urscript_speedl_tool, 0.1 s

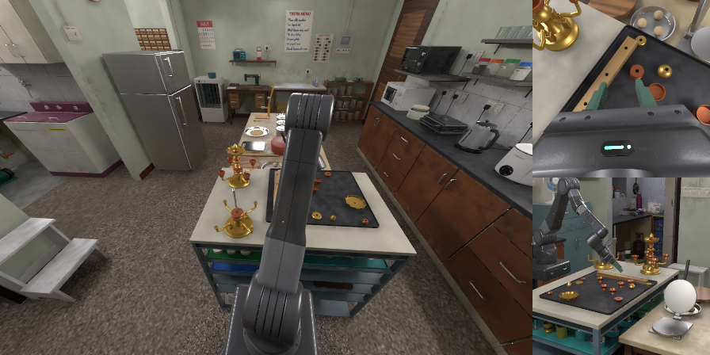R 124 590 759, -38 74 55, 83 1 56, 51. Base. Camera 679, 0 61 79, 100 0 0

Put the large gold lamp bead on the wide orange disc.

speedl(in_tool([0.035, 0.211, 0.084, -0.22, 0.02, 0.15]), a=5)
rq_move(136)
set_base([0.000, 0.000, 0.00])
